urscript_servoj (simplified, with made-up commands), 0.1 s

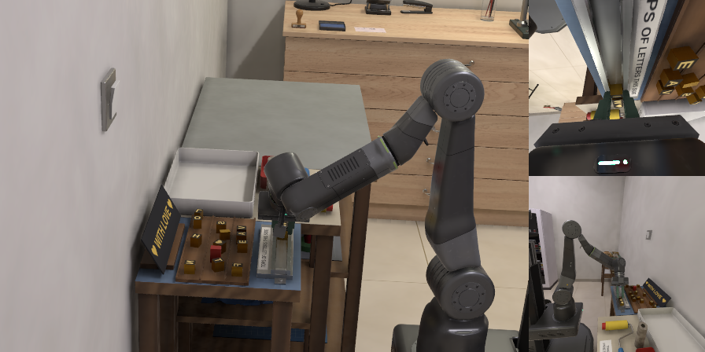R joints -9 16 105 -38 69 116, 439 -124 841, 0 -58 -82, 100 0 0, 21. Torso joints 214. Base. Camera 453 1638 1711, 2 -92 -39, -100 -4 4
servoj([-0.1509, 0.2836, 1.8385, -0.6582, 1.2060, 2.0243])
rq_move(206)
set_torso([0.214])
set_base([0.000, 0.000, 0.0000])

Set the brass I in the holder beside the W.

servoj([-0.1511, 0.2835, 1.8381, -0.6558, 1.2089, 2.0227])
rq_move(179)
